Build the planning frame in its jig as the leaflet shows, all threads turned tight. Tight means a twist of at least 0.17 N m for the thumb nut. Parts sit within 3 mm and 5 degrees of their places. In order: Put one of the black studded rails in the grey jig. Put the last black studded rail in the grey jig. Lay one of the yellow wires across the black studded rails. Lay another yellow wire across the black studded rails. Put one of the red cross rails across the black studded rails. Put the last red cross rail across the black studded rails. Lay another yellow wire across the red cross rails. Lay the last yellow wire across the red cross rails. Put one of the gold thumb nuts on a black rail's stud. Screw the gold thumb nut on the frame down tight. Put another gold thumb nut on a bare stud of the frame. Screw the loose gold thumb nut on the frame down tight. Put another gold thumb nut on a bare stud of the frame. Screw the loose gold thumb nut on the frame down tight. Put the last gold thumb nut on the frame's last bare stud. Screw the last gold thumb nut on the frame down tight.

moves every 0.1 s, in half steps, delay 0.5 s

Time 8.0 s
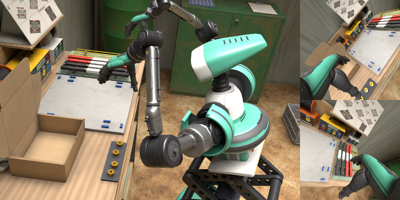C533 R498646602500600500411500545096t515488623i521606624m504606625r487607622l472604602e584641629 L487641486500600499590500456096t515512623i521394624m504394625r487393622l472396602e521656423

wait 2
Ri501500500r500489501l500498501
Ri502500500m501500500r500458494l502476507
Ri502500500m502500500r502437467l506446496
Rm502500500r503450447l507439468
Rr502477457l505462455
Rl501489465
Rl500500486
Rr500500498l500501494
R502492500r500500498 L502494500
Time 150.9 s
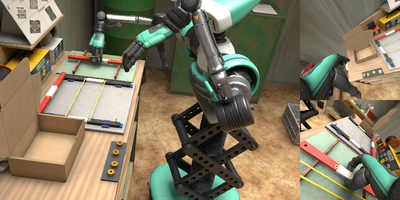C533 R448699647500600500493500400028t515525624i524569626m506568626r490540566l479539560e529650674 L507609463500600499598500519096t515512623i521394624m504394625r487393622l472396602e571627436

Rt500506500i499497500
Rt501507499i500497500m499497500
Rt501508499
Rt501510498i499497500m499497500
Rt501510498m499497500
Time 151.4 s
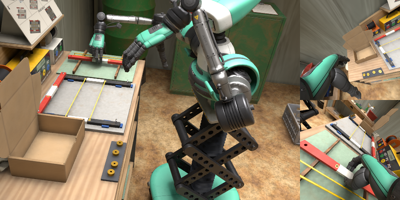C533 R448699647500600500493500400025t515527624i523568626m505567626r490540566l479539560e529650674 L507609463500600499598500519096t515512623i521394624m504394625r487393622l472396602e571627436

Ri499497500m499497500
Rt500507498i499497500m499497500
Rt500505499m500497500
hold
hold
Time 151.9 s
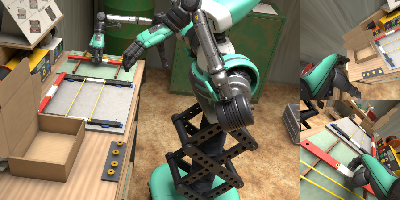C533 R448699647500600500493500400020t515531625i522567626m503566627r490540566l479539560e529650674 L507609463500600499598500519096t515512623i521394624m504394625r487393622l472396602e571627436

R500472502498500500500
R500446498498502500500e502480504
R503440482498512500500
R507450461498522500500
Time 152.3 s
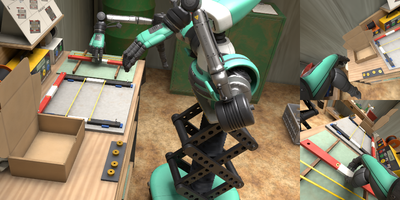C533 R448699647500600500493500400020t515531625i521567627m502567628r490540566l479539560e529650674 L507609463500600499598500519096t515512623i521394624m504394625r487393622l472396602e571627436

R510470449498530502500
R512488441500534502500
R511498437500536500500
R511500437498536500500
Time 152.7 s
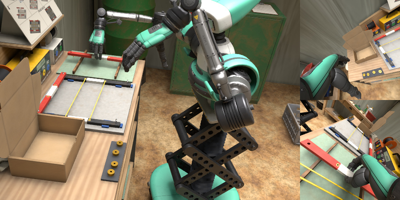C533 R448692647500600499491499400020t515531625i521567627m502566628r490540566l479539560e529648674 L507609463500600499598500519096t515512623i521394624m504394625r487393622l472396602e571627436

R511500437498536500500
R511498437500536500500
R511498435500536500500
R511498437498536500500
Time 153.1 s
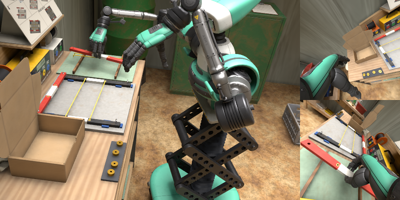C533 R450687635499600499469499405020t515531625i521567627m502566628r490540566l479539560e535646678 L507609463500600499598500519096t515512623i521394624m504394625r487393622l472396602e571627436

R511498437498536500500
R511498437500536500500
R513498437500538500500
R515498435500538500500e475502486
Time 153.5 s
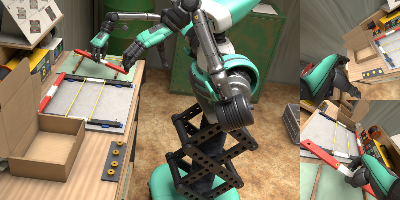C533 R452687621499600499445499417020t515531625i521567627m502566628r490540566l479539560e539645680 L507609463500600499598500519096t515512623i521394624m504394625r487393622l472396602e571627436

R519500432500536500500e466502480
R525500428500536500500e458506473
R534502423498536500500e453512467
R542500419498536500500e447514458
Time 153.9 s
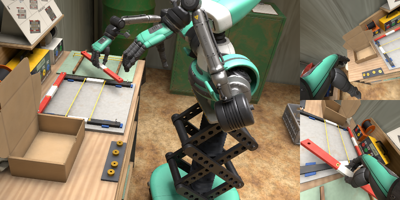C533 R455687608499600499424498435020t515531625i521567627m502566628r490540566l479539560e538645679 L507609463500600499598500519096t515512623i521394624m504394625r487393622l472396602e571627436

R550502416500536500500e438514446
R556502416500532500500e435512437
R562502417500530498500e435512429
R562504417500528498500e436514416
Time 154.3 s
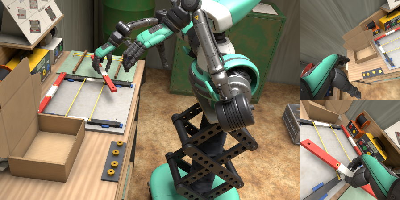C533 R460687592498600500409498458020t515531625i521567627m502566628r490540566l479539560e531647675 L507609463500600499598500519096t515512623i521394624m504394625r487393622l472396602e571627436

R562504419500528500500e439514404
R560504421500526500500e446514398
R547510434500520500500e460512413
R531514452500510500500e477514435
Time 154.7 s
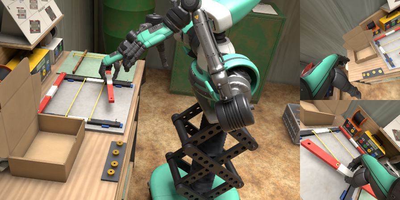C533 R471688574498600499402498481020t515531625i521567627m502566628r490540566l479539560e518649665 L507609463500600499598500519096t515512623i521394624m504394625r487393622l472396602e571627436

R514512475500504498500e490510467
hold
R502498502500500500500
hold
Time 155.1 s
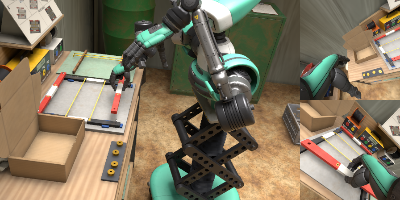C533 R484689557498600499400498501020t515531625i521567627m502566628r490540566l479539560e505652645 L507609463500600499598500519096t515512623i521394624m504394625r487393622l472396602e571627436

R500498500
hold
R500500500
hold
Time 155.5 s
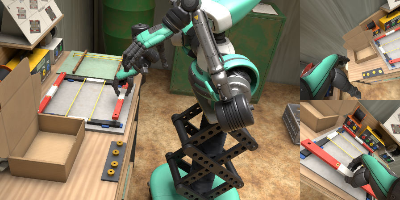C533 R487691552499600500400499505020t515531625i521567627m502566628r490540566l479539560e502654636 L507609463500600499598500519096t515512623i521394624m504394625r487393622l472396602e571627436

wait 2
R500500498
R500502498500498500500
R500506498
R500506500500498502500
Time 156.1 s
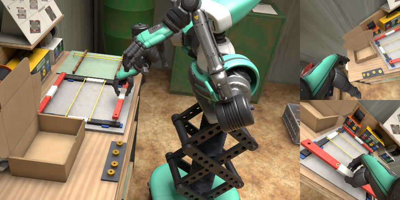C533 R487691552499600500400499505020t515531625i521567627m502566628r490540566l479539560e502654636 L507609463500600499598500519096t515512623i521394624m504394625r487393622l472396602e571627436

R502506500
R502504500500500500500
R500504500
R500504500
R500506500
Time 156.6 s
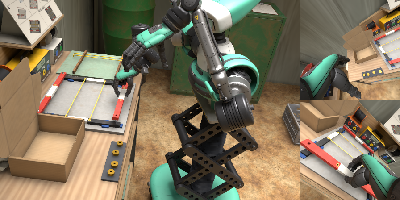C533 R487692552499600500400499504020t515531625i521567627m502566628r490540566l479539560e502655636 L507609463500600499598500519096t515512623i521394624m504394625r487393622l472396602e571627436

R500506500
R500508500
R502508502
R502506502
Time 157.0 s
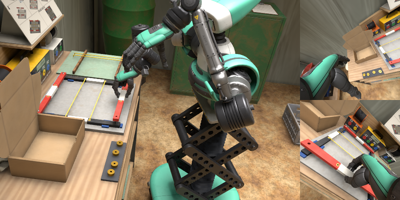C533 R487693552498600500400498503020t515531625i521567627m502566628r490540566l479539560e502655636 L507609463500600499598500519096t515512623i521394624m504394625r487393622l472396602e571627436

R500506500
R500508500
R500508500
R500506500
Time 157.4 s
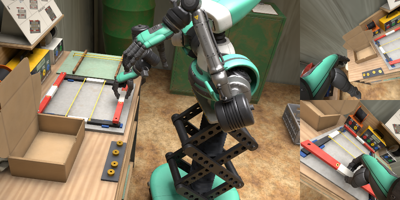C533 R487695552498600500400498503020t515531625i521567627m502566628r490540566l479539560e502656636 L507609463500600499598500519096t515512623i521394624m504394625r487393622l472396602e571627436

R500506500
R502506500
R502506500
R500506500
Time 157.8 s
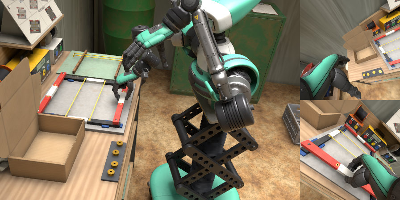C533 R487696552498600500400498503020t515531625i521567627m502566628r490540566l479539560e502657636 L507609463500600499598500519096t515512623i521394624m504394625r487393622l472396602e571627436

hold
hold
hold
Rt500500499i500498500
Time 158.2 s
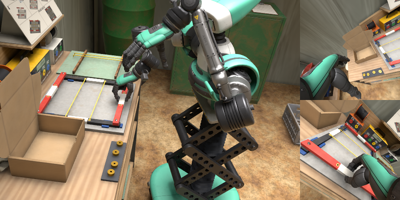C533 R487698552498600500400498503020t515531625i521567627m502566628r490540566l479539560e502658636 L507609463500600499598500519096t515512623i521394624m504394625r487393622l472396602e571627436

Rt500500499i500499500m500499500
Rt500499500i500501500m500501500
Ri500502500m500502500
Rt500499501i500503500m500503500
Rt500498500i499503500m499503500
Rt500495500i500504499m500505499
Ri501502499m502503499
Ri502500499m503500499
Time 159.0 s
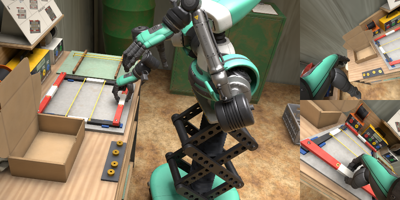C533 R487699552498600500400498503023t515529625i521568627m502567628r490540566l479539560e503658636 L507609463500600499598500519096t515512623i521394624m504394625r487393622l472396602e571627436

Ri502498499m503498498
hold
Rt500500499m501499499
Ri501500500m501500500
Ri501500500
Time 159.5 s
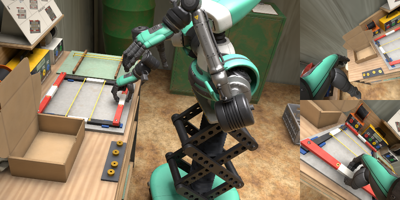C533 R487699552498600500400498503031t515525625i521572626m503572627r490540566l479539560e503658636 L507609463500600499598500519096t515512623i521394624m504394625r487393622l472396602e571627436

R500494500
R500468502
R497444510500496500500
R485446535500484500500e514466551
R470462560500472500500
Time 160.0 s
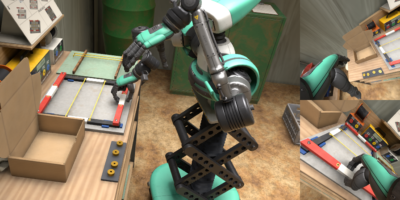C533 R487699552498600500400498503030t515525624i523570625m506570625r490540566l479539560e503658636 L507609463500600499598500519096t515512623i521394624m504394625r487393622l472396602e571627436

R462476577500466500500
R460490583500462498500
R460494583500460498500
R460494583500462500500
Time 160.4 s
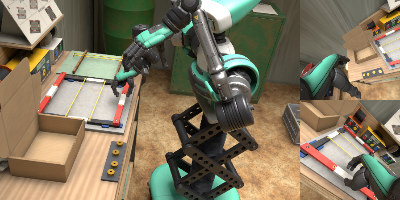C533 R486691553498600500400498500030t515524624i524570625m506570625r490540566l479539560e502656637 L507609463500600499598500519096t515512623i521394624m504394625r487393622l472396602e571627436

R460494583500462500500
R460494583500462500500
R460494583500462500500
R460494585500460500500
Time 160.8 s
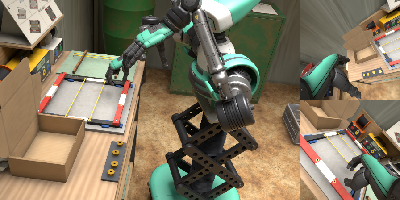C533 R478687570499600500403499474030t515524624i524570625m506570625r490540566l479539560e513650659 L507609464500600499598500519096t515512623i521394624m504394625r487393622l472396602e571627436

R462496587500460500500
R466498589498462502500
R471500592498462502500
R473500594498460502500
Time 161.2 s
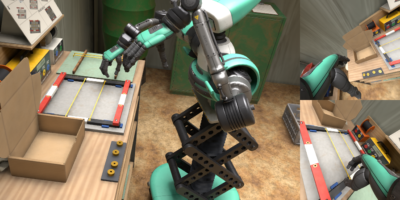C533 R469685588499600499415499448030t515524624i524570625m506570625r490540566l479539560e530647675 L507609463500600499598500519096t515512623i521394624m504394625r487393622l472396602e571627436

R475504598496460500500
R477506600496460502500
R481506602496462502500
R484506603494462502500
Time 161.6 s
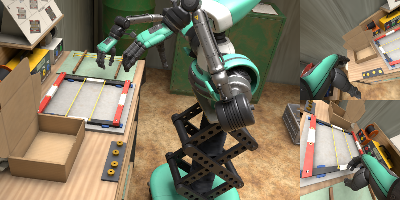C533 R461685607499600498433498426030t515524624i524570625m506570625r490540566l479539560e540644681 L507609463500600499598500519096t515512623i521394624m504394625r487393622l472396602e571627436

R484506605494460502500
R484510605494462502500e456510479
R483518594496470502500e452508475
R484522579498476502500e452508471
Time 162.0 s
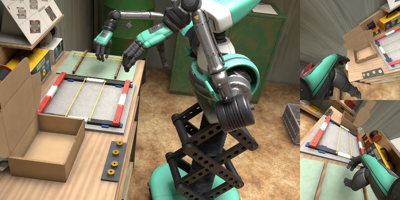C533 R456686629498600495457494410030t515524624i524570625m506570625r490540566l479539560e543644682 L507609463500600499598500519096t515512623i521394624m504394625r487393622l472396602e571627436

R486530561500486500500
R487532545502494500500
R494522525
hold
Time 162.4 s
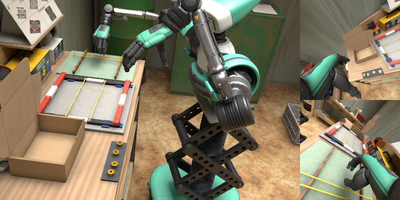C533 R452688651498599489483489402030t515524624i524570625m506570625r490540566l479539560e537646679 L507609463500600499598500519096t515512623i521394624m504394625r487393622l472396602e571627436

R500500500
hold
hold
hold
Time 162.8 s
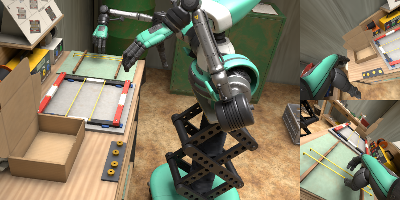C533 R449694663499599487492487401030t515524624i524570625m506570625r490540566l479539560e528648674 L507609463500600499598500519096t515512623i521394624m504394625r487393622l472396602e571627436

R500506500t500504500i500495500m500495500
R500512498
R502514498i500495500m500495500
R502514498500500502500t500503500i500495500m500495500
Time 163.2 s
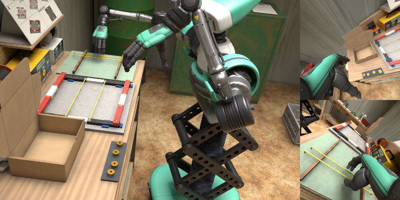C533 R449694664499599488492488401030t515524624i524570625m506570625r490540566l479539560e528648673 L507609463500600499598500519096t515512623i521394624m504394625r487393622l472396602e571627436

R500516500t500503500
R500516500t500503500
R500518498t500501500
R500516500t500502499i499498499m500498499r500500499l500500499
R500510500t500501500i500499500m500499500r500500501l500499500
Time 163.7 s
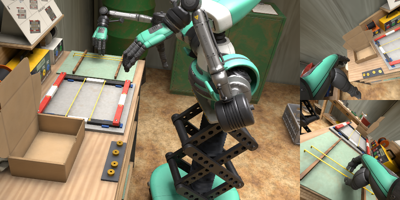C533 R449696663499599488492488401022t515528624i524565625m506565625r490540566l479539560e528649673 L507609463500600499598500519096t515512623i521394624m504394625r487393622l472396602e571627436

Rt500501500i500499500m500499500r499500500
Rt500502500i500499500r500500498l500500499
Rr500500497l500500498
Rt500501500i500501500m500502500r500500501l501500500
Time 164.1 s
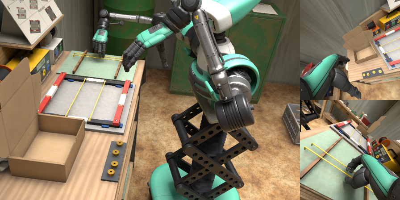C533 R449700663498599488492488401015t515531624i524561625m506561625r490540566l479539560e528650673 L507609463500600499598500519096t515512623i521394624m504394625r487393622l472396602e571627436

Rt500500501m500502501l500500501
Rt500501501i500498501m500498501
Rt500504500i500496500m500496500
Rt500505500i500494500m500495500
Rt500505500i500494500m500495500
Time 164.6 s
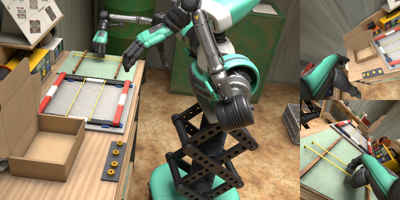C533 R449701663498599488492488401011t515533624i524559625m506559625r490540564l478539558e528651673 L507609463500600499598500519096t515512623i521394624m504394625r487393622l472396602e571627436

Rt500504500i500494500m500495500
Rm500495500
Rt500504499i499498499m500499499r500500499l501500499
Rt500505498r500500497l501500498
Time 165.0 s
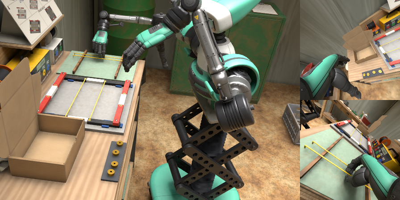C533 R449701663498599488492488401007t515535624i524557626m506557625r490540566l478539559e528651673 L507609463500600499598500519096t515512623i521394624m504394625r487393622l472396602e571627436

hold
Rr500500497l500501498
hold
hold
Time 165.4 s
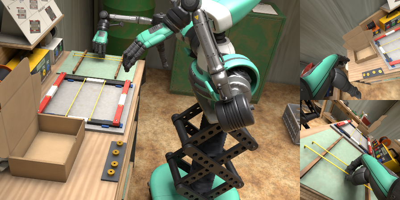C533 R449701663498599488492488401001t515537625i524553626m506553626r490540566l478539559e528651673 L507609463500600499598500519096t515512623i521394624m504394625r487393622l472396602e571627436

R500488500
R500476500
R500472500
R500476500
